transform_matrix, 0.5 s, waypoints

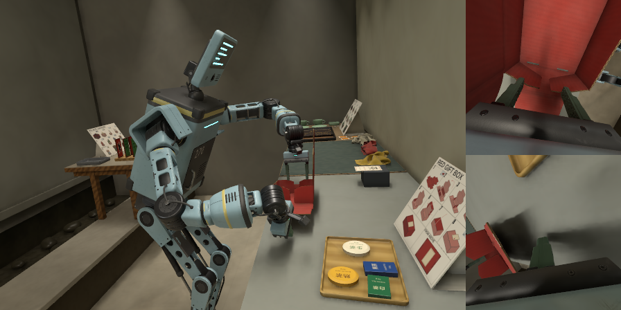R 517 -310 28, 10 60 -80, -13 -78 -61, 0. L 500 142 81, 2 -11 -99, -100 -4 -1, 75. Base. Camera 683 -1320 546, -31 93 -22, 95 29 -11
right matrix: 0.986 -0.131 0.100 0.517 -0.165 -0.785 0.598 -0.310 0.000 -0.606 -0.796 0.028; gripper: 0.000
left matrix: 0.043 -0.999 0.019 0.500 -0.993 -0.045 -0.110 0.142 0.111 -0.014 -0.994 0.081; gripper: 0.075
base: 0.000 0.000 0.000

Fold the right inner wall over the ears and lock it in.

right matrix: 0.999 -0.031 0.030 0.517 -0.044 -0.703 0.710 -0.258 -0.001 -0.710 -0.704 0.045; gripper: 0.001
left matrix: 0.044 -0.999 0.006 0.499 -0.998 -0.044 -0.033 0.126 0.033 -0.004 -0.999 0.074; gripper: 0.069
